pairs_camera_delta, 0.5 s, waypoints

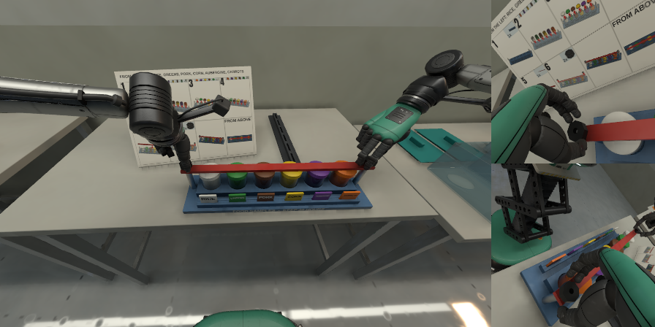R 334 -10 435, -1 71 71, -86 35 -36, 44, tips 15 17 124, 24 77 126, 6 76 125, -10 40 66, -22 39 59. L -156 -6 424, 0 72 70, 43 63 -65, 31, tips 14 -22 124, 24 -69 125, 6 -69 125, -10 -40 66, -22 -39 60. Base. Head -2 34. Camera 411, 1 -72 -70

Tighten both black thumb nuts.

R: position x=-1 y=+0 z=-1 rotation rx=-0.5 ry=-11.3 rz=-11.7 grip=-34 thumb thumb_x=+1 thumb_y=+13 thumb_z=-1 index index_x=-1 index_y=-15 index_z=+0 middle middle_x=+0 middle_y=-15 middle_z=+0 ring ring_x=+0 ring_y=+0 ring_z=+0 little little_x=+0 little_y=+0 little_z=+0 | L: position x=-1 y=+1 z=+0 rotation rx=-0.5 ry=+2.9 rz=+3.8 grip=-23 thumb thumb_x=+3 thumb_y=-30 thumb_z=-10 index index_x=-2 index_y=+14 index_z=-4 middle middle_x=-1 middle_y=+14 middle_z=-6 ring ring_x=+0 ring_y=+0 ring_z=-3 little little_x=+1 little_y=+0 little_z=-4 | base forward=+0 left=+0 turn_left=+0.0 | head pan=+0.2 tilt=-0.1
